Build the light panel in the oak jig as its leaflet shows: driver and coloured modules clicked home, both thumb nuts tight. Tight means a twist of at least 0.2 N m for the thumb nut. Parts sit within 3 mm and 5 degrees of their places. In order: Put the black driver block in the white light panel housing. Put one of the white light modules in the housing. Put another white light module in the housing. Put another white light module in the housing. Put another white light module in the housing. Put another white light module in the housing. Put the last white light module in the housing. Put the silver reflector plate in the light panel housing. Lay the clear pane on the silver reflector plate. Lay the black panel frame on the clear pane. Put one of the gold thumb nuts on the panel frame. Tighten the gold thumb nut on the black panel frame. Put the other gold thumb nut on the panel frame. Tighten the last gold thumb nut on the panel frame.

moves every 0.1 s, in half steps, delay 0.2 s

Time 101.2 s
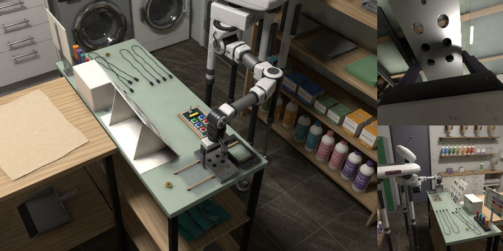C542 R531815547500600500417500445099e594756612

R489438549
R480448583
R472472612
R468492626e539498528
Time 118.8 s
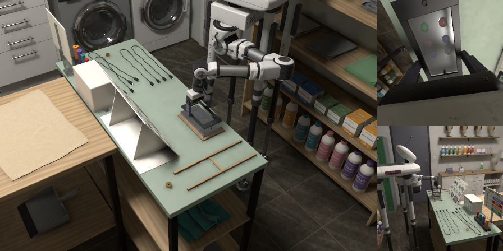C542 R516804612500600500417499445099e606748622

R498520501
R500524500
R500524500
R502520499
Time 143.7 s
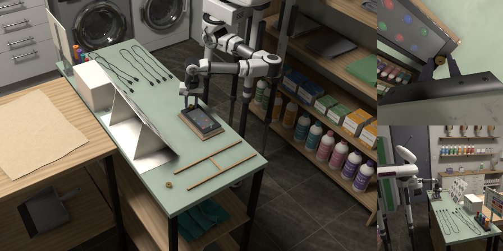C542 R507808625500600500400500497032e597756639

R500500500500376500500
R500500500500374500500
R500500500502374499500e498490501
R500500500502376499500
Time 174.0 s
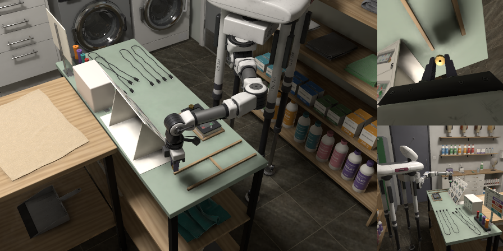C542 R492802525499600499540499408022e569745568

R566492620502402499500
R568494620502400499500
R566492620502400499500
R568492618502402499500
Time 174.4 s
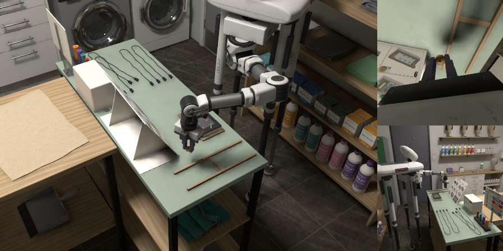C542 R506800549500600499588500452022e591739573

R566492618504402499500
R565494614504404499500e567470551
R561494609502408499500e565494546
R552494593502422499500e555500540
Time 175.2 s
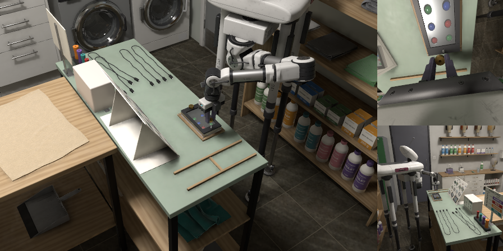C542 R529797590500600499579501562022e618728592

hold
hold
R501514498
R503528495
R503538497
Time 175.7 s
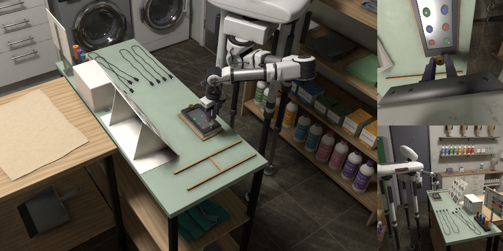C542 R529797591500600500577500564022e619727593

R503536497
R502528499
R500520500
R500514500
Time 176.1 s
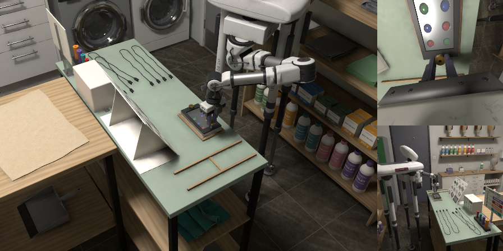C542 R530804590500600500577500564022e619730592

R500514500
hold
R500504500
hold
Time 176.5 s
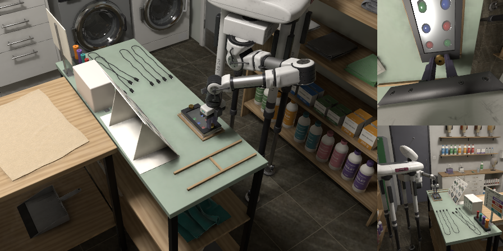C542 R530808590500600500577500564022e619731591

hold
R500500500499548498500
R500500500500596500500
R502500499500620500500
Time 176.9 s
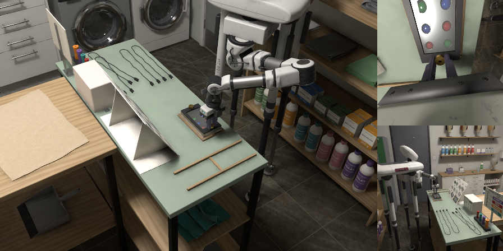C542 R530808590500600500578501563022e619731591

R502500499500622500500e504538493
R501500498500622500500
R499500498500622500500
R499500498501622502500
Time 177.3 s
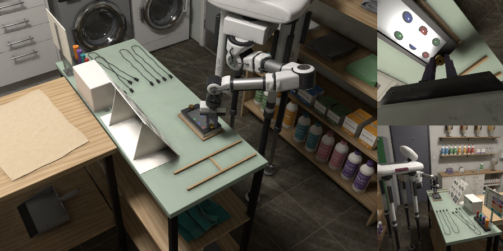C542 R530808591500600500599500485022e620737590

R499500498501624502500
R499500498501624502500
R501500498501624502500
R501500498501622502500
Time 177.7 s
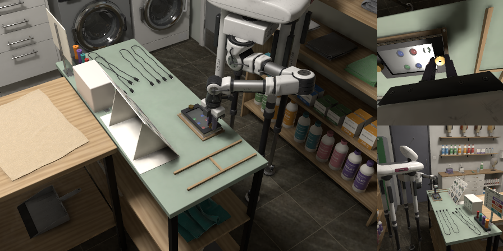C542 R530808590500600500553500415022e620742589

R501500498500622500500
R499500498500622500500
R499500498500624500500
R499500498501624502500
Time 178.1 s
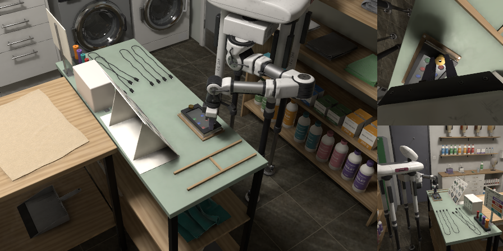C542 R530808591500600500471500404022e621747588

R499500498501622502500
R499500498501622502500
R499500498498624501500
R499500496499624502500
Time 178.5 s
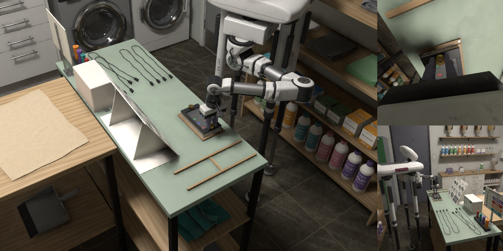C542 R530808591500600500409500460022e621751587

R499500496501622502500
R499500498500622500500
R499500498498624501500
R499500498499624502500e499524498
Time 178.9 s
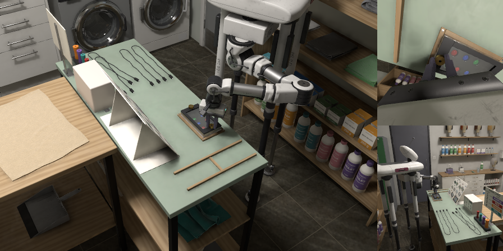C542 R530808591500600500410500543022e620754587

R499500498501614502500
R499500498501574502500
R499500498500532500500
hold
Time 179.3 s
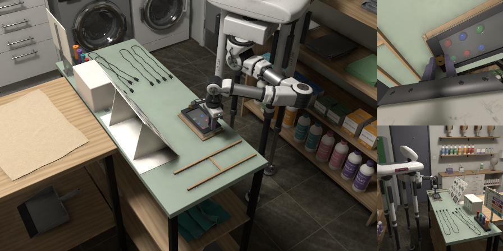C542 R530808591500600500469500595022e620758587

hold
R499500498500498500510
hold
hold
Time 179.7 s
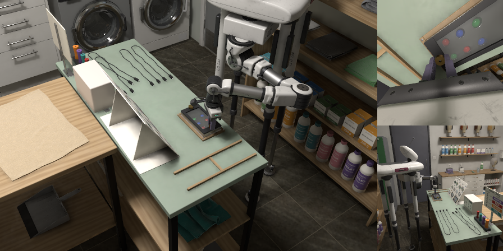C542 R530808591500600500476500597022e620759587

hold
R500500500500492500500
R500500500500452500500
R500500500500406500500
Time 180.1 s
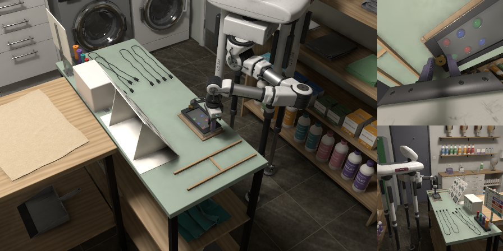C542 R530808590500600500475500597032e620759586

R500500500500380500500
R501500502500376500500e503486503
R501500502499376498500
R500500500499376498500
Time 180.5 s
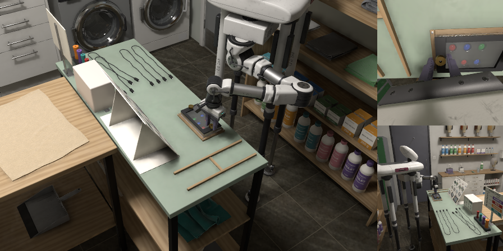C542 R530808590500600500422500563032e620756587

R499500498500376500500e501484502
R500500500500374500500
R500500500500374500500
R500500500500376500500e499486502
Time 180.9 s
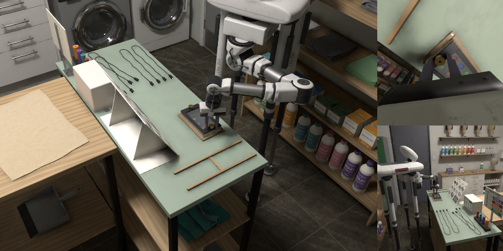C542 R530808590500600500402500481032e620753587

R500500500500376500500
R500500500500376500500
R500500500500374500500
R501500502500374500500
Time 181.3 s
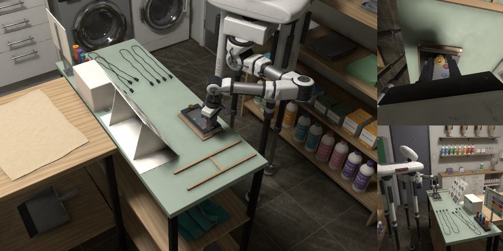C542 R530808590500600500451500413032e620749588

R501500502500376500500e501482504
R500500500500376500500
R500500500499376498500
R500500500499374498500
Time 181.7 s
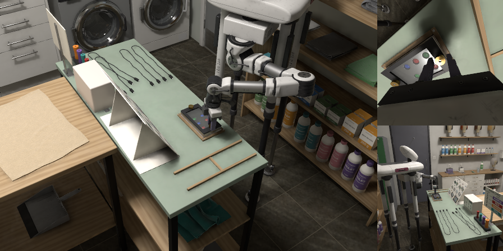C542 R530808590500600500536500407032e620745588

R500500500500374500500e497478505
R500500500500376500500
R502500499500376500500
R500500500500376500500
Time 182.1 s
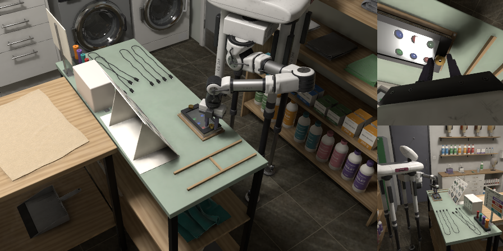C542 R530808590500600500595500468032e620739589

R500500500500374500500e493474506
R500500500499382498500
R500500500499424498500
R500500500500470500500
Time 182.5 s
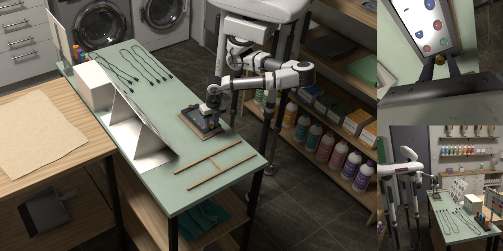C542 R530808590500600500586500552032e619734590

hold
hold
R500500500500500500468
hold
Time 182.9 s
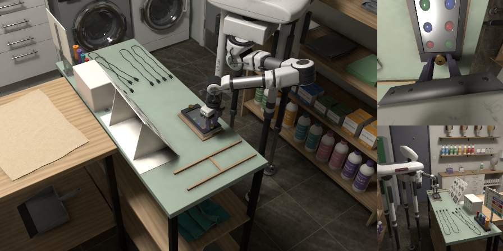C542 R530808590500600500572500570032e619731591

hold
hold
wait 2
R500500500500526500500
R500500500500572500500
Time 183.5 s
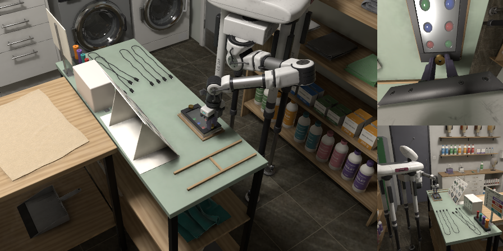C542 R530808590500600500572500570024e619731591

R500500500500610500500
R500500500501622502500
R500500500501624502500e505536494
R500500500500626500500
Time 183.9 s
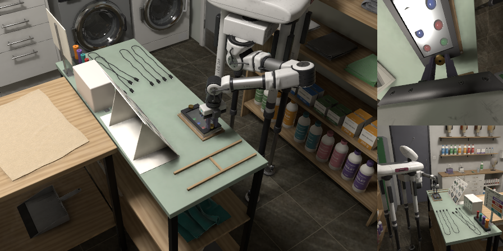C542 R530808590500600499594500534024e619734590

R500500500500626500500
R500500500501624502500
R500500500501624502500
R500500500501626502500
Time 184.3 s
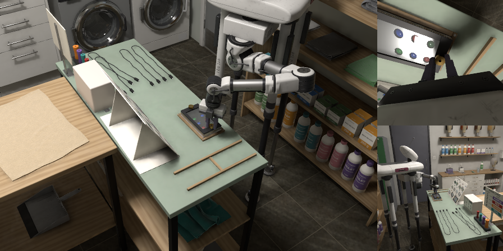C542 R530808590500600500586499450024e620740589

R502500499500626500500
R502500499500624500500
R502500499500624500500e499528496
R501500498500626500500
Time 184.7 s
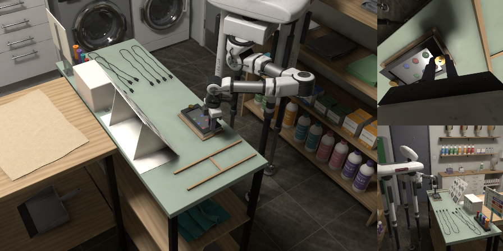C542 R530808590500600499517499401024e620745588

R501500498500626500500
R501500498500624500500
R501500498500624500500
R501500498500624500500
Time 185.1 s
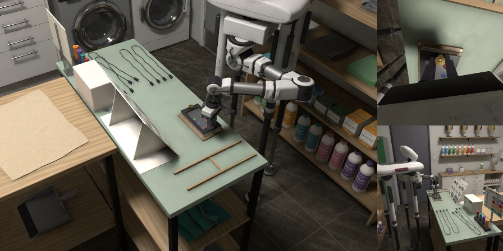C542 R530808591500600500435500424024e621750588

R501500498500626500500
R501500498500626500500
R501500498501624502500
R499500498501624502500
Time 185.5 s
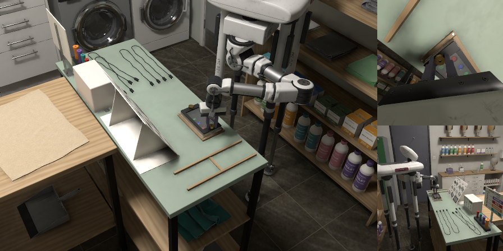C542 R530808591500600500400500500024e620753587

R499500498501624502500e499524498
R499500498500626500500
R499500498500600500500
R499500498501552502500
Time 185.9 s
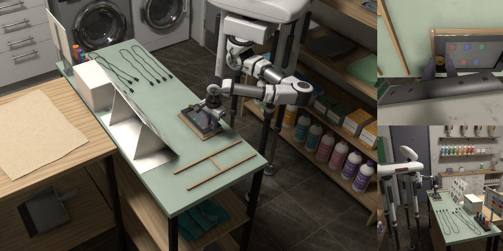C542 R530809591500600500436500577023e620757587

R499500498501516502500
hold
hold
R499500498500498500510
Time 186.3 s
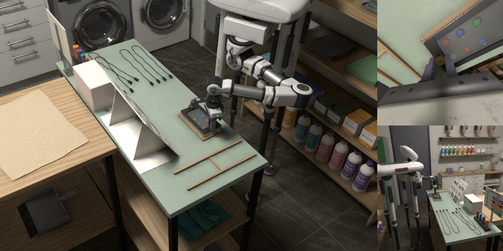C542 R530809591500600500476500597023e620759587

R499500498500498500508
hold
hold
R500500500500492500500
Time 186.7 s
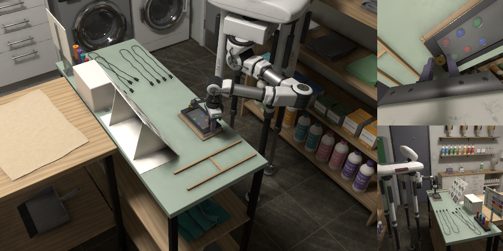C542 R530809590500600500476500597034e620759587

R500500500500452500500
R500500500499406498500
R500500500499380498500
R500500500500376500500
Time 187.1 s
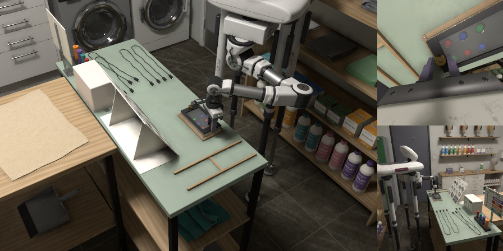C542 R530809590500600500456500590031e620758587

R500500500500376500500e505490503
R501500502500376500500
R498500501500374500500
R500500500500374500500
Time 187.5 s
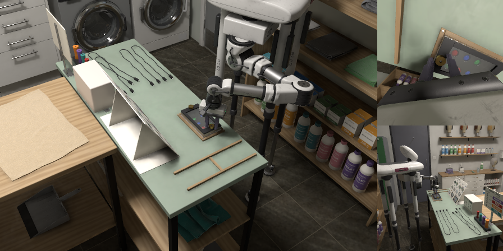C542 R530808590500600500403500525031e621755587

R500498500500376500500
R500500500500376500500e501488502
R500500500500376500500
R500500500502374499500
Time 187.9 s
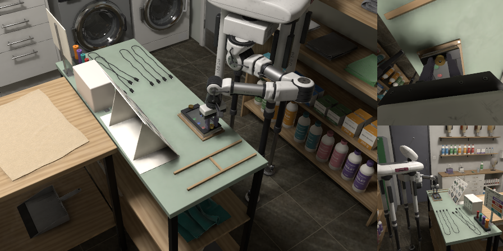C542 R530808590500600499419500442031e621751588

R500500500501374498500
R500500500499376498500
R500500500499376498500
R501500502500376500500e504484505
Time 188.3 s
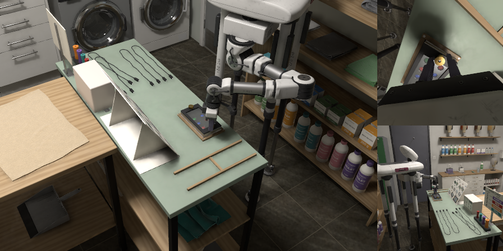C542 R530809590501600500493500400031e620747588

R500500500500374500500
R500500500500374500500
R500500500499376498500
R500500500499376498500e497476503
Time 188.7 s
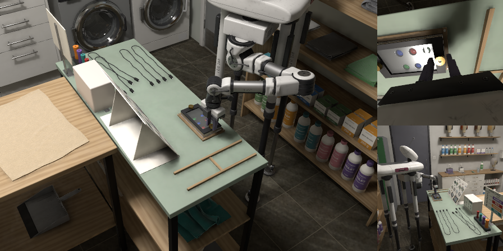C542 R530808590500600500572500430031e620743588

R500500500500376500500
R500500500500374500500
R500500500499374498500
R500500500499384498500e493474504
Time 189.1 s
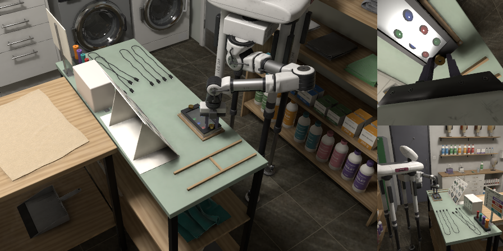C542 R530809590500600500600500510031e620738589

R500500500500424500500
R500500500500468500500
hold
R500500500
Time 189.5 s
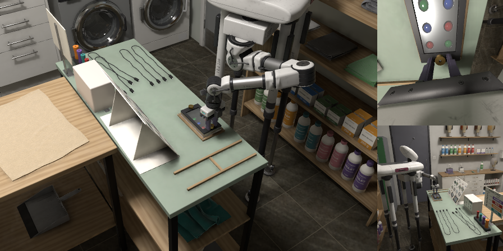C542 R530809590500600500572500569031e619733591

hold
R500500500500500500468
hold
hold
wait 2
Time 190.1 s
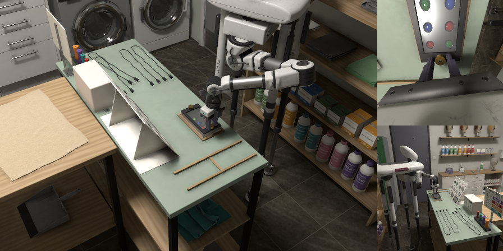C542 R530808590500600500572500570031e619732590

R500500500
R500500500500526500500
R500500500500574500500
R500500500501610502500
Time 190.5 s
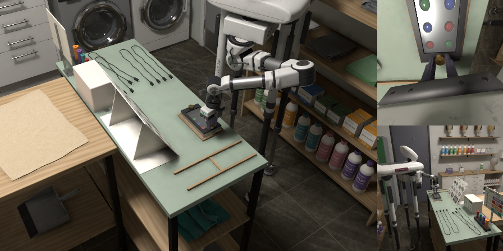C542 R530808590500600500572500570024e619732590

R500500500501624502500
R500500500501624502500
R500500500501624502500
R500500500501624502500
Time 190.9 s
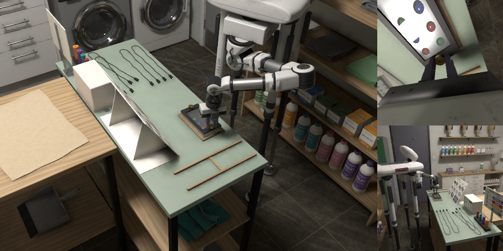C542 R530809590500600500599500513024e620737590

R500500500501626502500e507534496
R500500500501626502500
R500500500501626502500
R500500500501624502500
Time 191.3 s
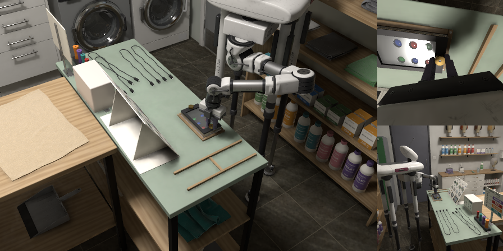C542 R530809590501600500574499432024e620742589

R502500499501624502500
R502500499501626502500
R501500498500626500500
R501500498500624500500
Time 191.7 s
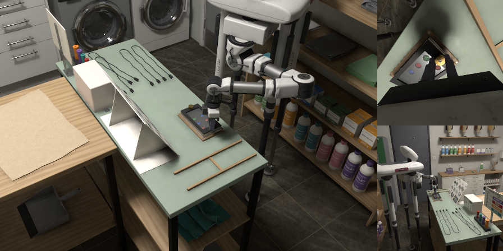C542 R530809590500600500495500400024e621747588

R501500498500624500500
R501500498500626500500
R501500498500626500500
R499500498500624500500
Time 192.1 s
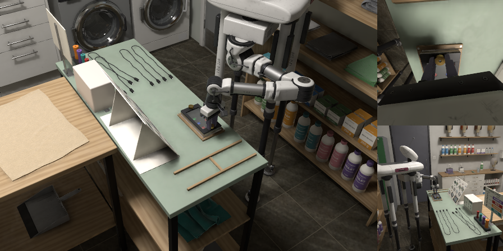C542 R530809591500600500420500439024e621751588

R499500498498624501500
R499500498498626501500e501522498
R500500500501626502500
R502500499500624500500
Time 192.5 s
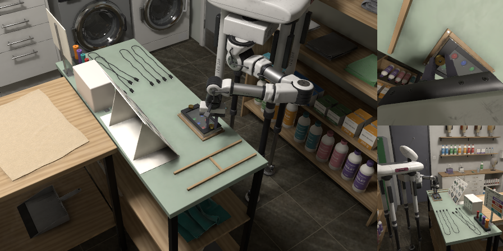C542 R530809590500600500402500522023e620754587

R502500499500624500500
R502500499500600500500
R502500499500554500500
hold
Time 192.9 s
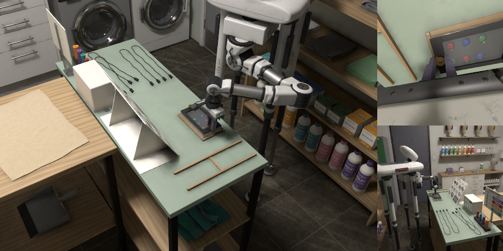C542 R530809590500600500454500589022e620758587

hold
hold
R500500500500500500500
hold
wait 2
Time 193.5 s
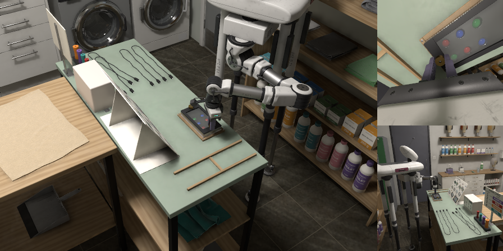C542 R530809590500600500477500597022e620759586

R500500500500500500510
hold
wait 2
R502500499500480500500
R502500499500436500500
